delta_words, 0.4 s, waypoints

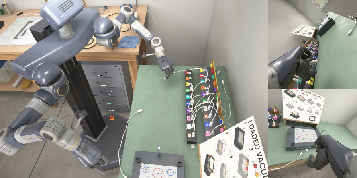R -213 773 333, 17 97 19, 76 0 -65, 17, tips 17 25 106, 17 69 108, 7 44 74, -10 40 66, -22 39 59. L 113 921 889, 27 89 -37, -11 41 91, 1, tips 18 -34 106, 20 -56 108, 7 -45 62, -10 -43 56, -22 -42 51. Base. Camera 1032, -8 74 66, 99 11 0

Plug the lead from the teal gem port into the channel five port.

R right 0 open 1t500499500i500501500m500500500r500500500l500500500 L right 58 up 9 near 60 tipaway 6 ccw 7 tipright 32 close 1t501488494i501510494m500500500r500500500l500500500 B500500500
